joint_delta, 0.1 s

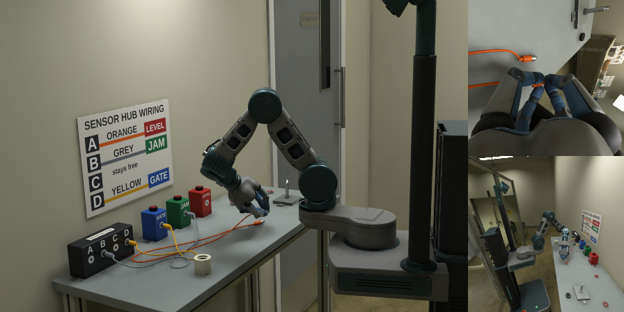R joints 18 -28 25 123 60 54 138, 416 -215 73, -44 -59 -68, -85 4 52, 7, tips 0 -18 157, 11 0 160, 0 8 160, -20 0 156. Torso joints 571. Base. Camera 35 1632 683, 24 -94 -22, -97 -24 -4

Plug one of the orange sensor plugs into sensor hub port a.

R483487474498517506466493t500505498i484500492m500484491r508500496 B500500500
